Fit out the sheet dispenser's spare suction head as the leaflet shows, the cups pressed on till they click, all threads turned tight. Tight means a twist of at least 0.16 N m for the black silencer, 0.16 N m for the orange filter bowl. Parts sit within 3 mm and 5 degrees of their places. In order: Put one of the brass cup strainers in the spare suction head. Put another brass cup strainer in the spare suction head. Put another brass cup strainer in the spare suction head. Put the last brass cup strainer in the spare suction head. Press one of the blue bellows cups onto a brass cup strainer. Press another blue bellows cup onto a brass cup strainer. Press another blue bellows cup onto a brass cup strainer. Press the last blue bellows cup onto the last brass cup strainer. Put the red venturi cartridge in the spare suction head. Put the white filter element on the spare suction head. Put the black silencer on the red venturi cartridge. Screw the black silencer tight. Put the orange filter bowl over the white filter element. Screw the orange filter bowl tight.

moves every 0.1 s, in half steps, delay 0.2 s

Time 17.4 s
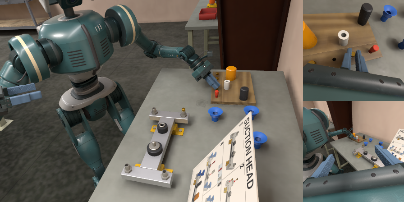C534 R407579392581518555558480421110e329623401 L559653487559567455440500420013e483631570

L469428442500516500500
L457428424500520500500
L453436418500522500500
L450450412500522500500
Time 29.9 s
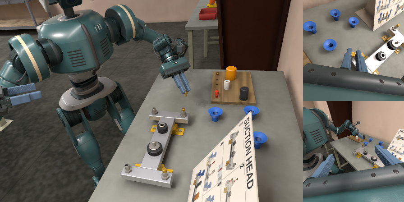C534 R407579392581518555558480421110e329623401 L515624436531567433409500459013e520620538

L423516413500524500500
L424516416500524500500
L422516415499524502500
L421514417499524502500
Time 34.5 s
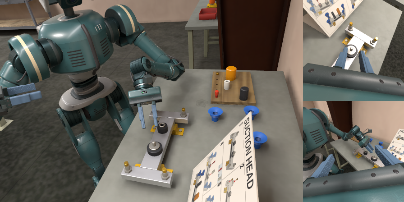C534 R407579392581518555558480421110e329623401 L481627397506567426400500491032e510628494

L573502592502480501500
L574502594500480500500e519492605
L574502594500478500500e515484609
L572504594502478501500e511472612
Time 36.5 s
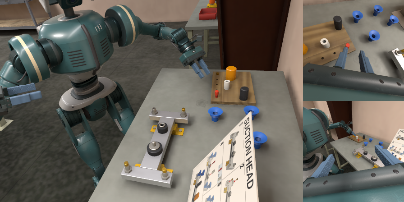C534 R407579392581518555558480421110e329623401 L543632479546568443423499436032e496609580

L553536598500480500500e437512518
L551536597500480500500
L551536597500480500500e450528500
L546534588500480500500e459530493
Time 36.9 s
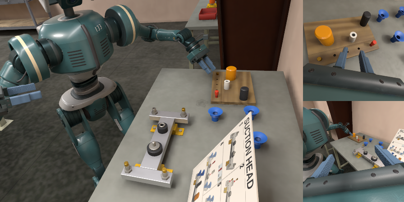C534 R407579392581518555558480421110e329623401 L555639501553569451433499425032e481612586

L537528574500484500500e476516496
L527518552503490499500
L516510529503494499500
L506504511500496500500
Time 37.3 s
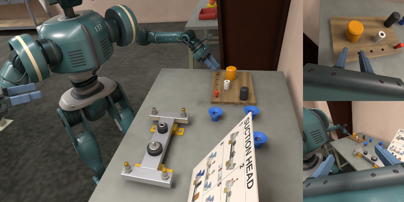C534 R407579392581518555558480421110e329623401 L565646522560569460445499417032e472617586

hold
hold
L503512499
L507526499502500501500
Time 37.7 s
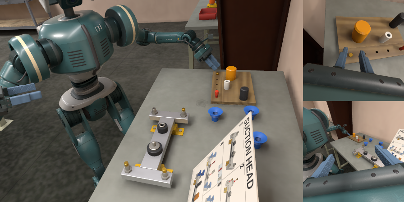C534 R407579392581518555558480421110e329623401 L567647524561569461447499415032e472617586

L508532501
L506528501
L503522499
L501514498
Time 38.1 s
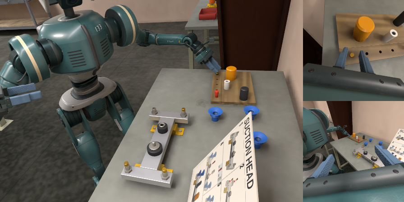C534 R407579392581518555558480421110e329623401 L568652524561570462447500415032e472618585

hold
hold
L500500500500500500477
hold
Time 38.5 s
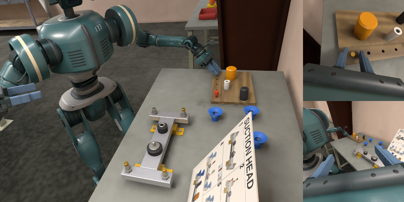C534 R407579392581518555558480421110e329623401 L568655524561570462447500415032e472619584

hold
hold
hold
hold
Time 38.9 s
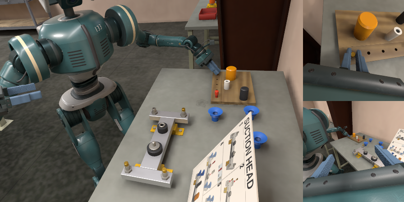C534 R407579392581518555558480421110e329623401 L568655524561570462447500415013e472619584

hold
L500500500500500500495
hold
L500500500500500500504
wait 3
L500494500
L500486500
L500476500
L495470496500502500500
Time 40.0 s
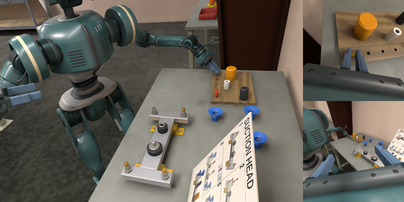C534 R407579392581518555558480421110e329623401 L568654524561570462447500415013e472619584

L473464473500516500500
L450462449500530500500e494488508
L438458437500538500500e495498502
L436460437500540500500
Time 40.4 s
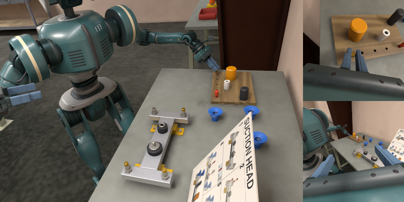C534 R407579392581518555558480421110e329623401 L564647520557570457440500420013e473617585

L433464435500540500500
L433468435500540500500e510500498
L431470434498540499500e509514489
L431474434498540499500
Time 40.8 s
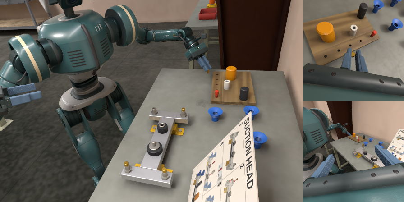C534 R407579392581518555558480421110e329623401 L550639506543570443420501440013e473615586

L431478434499540502500
L431482434499538502500
L430486436500538500500
L428490435500540500500
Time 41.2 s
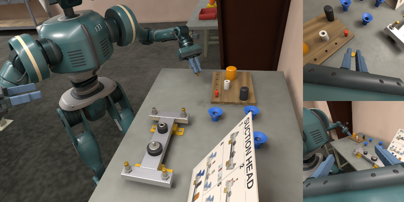C534 R407579392581518555558480421110e329623401 L535634492524570433406500466013e477616585

L428492435500540500500
L428494435500538500500e564474485
L427498437500538500500e573466480
L427498437500538500500e580458472
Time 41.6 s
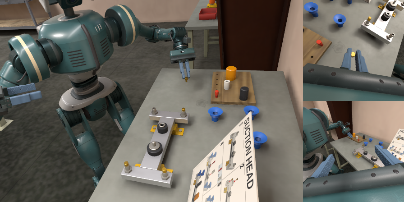C534 R407579392581518555558480421110e329623401 L520632477504570428400500495013e487613583

L430500436500538500500e591444462
L433504439500538500500
L450506456500528500500
L467504470500520500500e550456461
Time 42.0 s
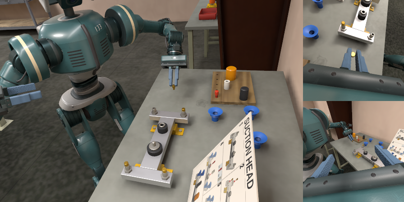C534 R407579392581518555558480421110e329623401 L504632463483570431403500524013e505603577

L474504475499516502500e526508466
L473504473499514502500e510556463
L467504470500516500500e503578455
L462506468500522500500
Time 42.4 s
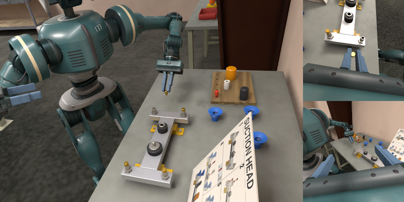C534 R407579392581518555558480421110e329623401 L496633457473570434407500538013e517594568

L466506469500520500500
L475504478500514500500
L485502489500508500500
hold
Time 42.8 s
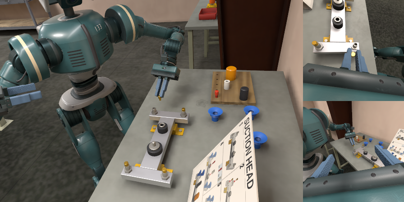C534 R407579392581518555558480421110e329623401 L488634450463570439414500551013e518610558

L498500499
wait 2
L488502484
L475504467
L476504465
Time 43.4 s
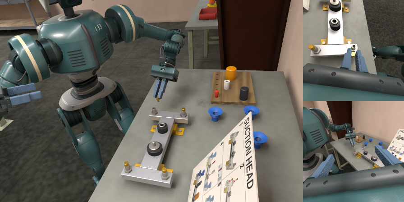C534 R407579392581518555558480421110e329623401 L487634449462570439415500553013e518613555

L483506475
L489508484
L494510493
L499512497
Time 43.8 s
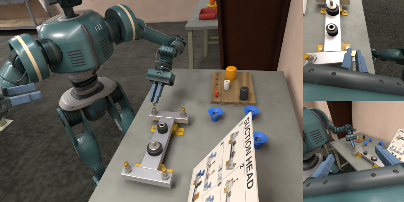C534 R407579392581518555558480421110e329623401 L483635443462570439415500553013e517620546

L500512500
L500508500
hold
hold
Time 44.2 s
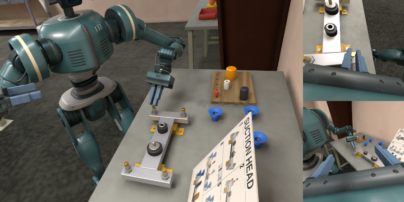C534 R407579392581518555558480421110e329623401 L482637442462570439415500553013e517621546

L500506500
L500512500500500500514
L500510500
hold
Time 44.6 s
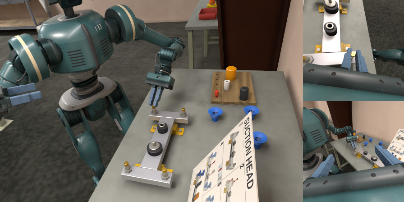C534 R407579392581518555558480421110e329623401 L482638442462570439415500553013e516621546

hold
hold
hold
L500486500
L507474499500498500540
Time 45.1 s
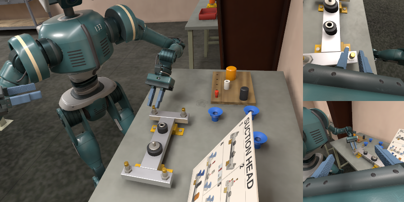C534 R407579392581518555558480421110e329623401 L482639442462570439415500553027e516622546

L546470494498484499540
L586472488498468499540
L606476484498462499540
L611480482498460499500
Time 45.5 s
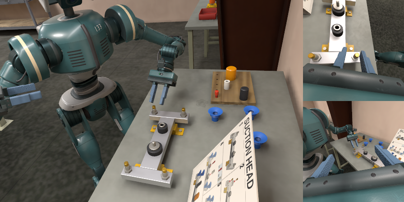C534 R407579392581518555558480421110e329623401 L488635441467570436411500546041e517620546

L612488484498460499500
L611494486498460499500
L611500486498462499500
L611504486498460499500
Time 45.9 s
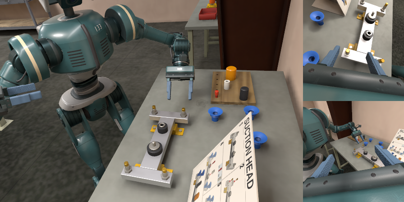C534 R407579392581518555558480421110e329623401 L512631437487569429402501518076e519616548

L610512488498460499500
L610516488498460499500
L610520488498460499500
L608520489498462499500
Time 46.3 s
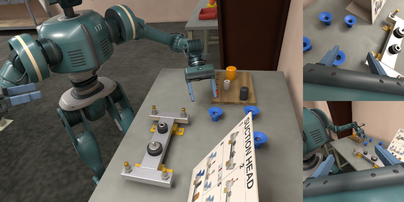C534 R407579392581518555558480421110e329623401 L536633434508568427401500489076e520616546

L608522489498462499500
L608524489498460499500
L603524491499460497500
L595524492499464497500
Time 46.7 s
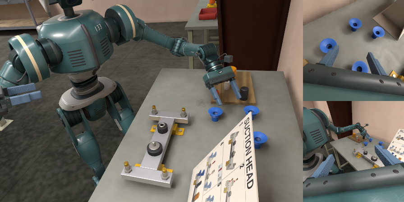C534 R407579392581518555558480421110e329623401 L560638432528567432408500461076e520619539

L573518493500472500500
L545512496500482500500
L521506498
L505502498501498498500
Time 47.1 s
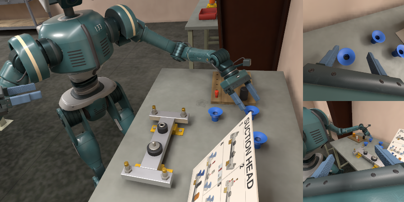C534 R407579392581518555558480421110e329623401 L578642430544567440419499441076e521622529

hold
hold
L503518503500498500500
L508536506
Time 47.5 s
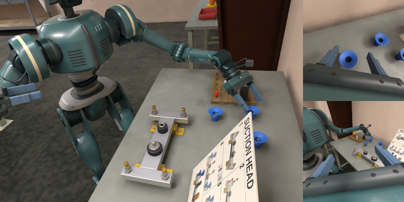C534 R407579392581518555558480421110e329623401 L580643430545567441421500439076e521622527

L509544504
L507542503
L503534503
L499520502
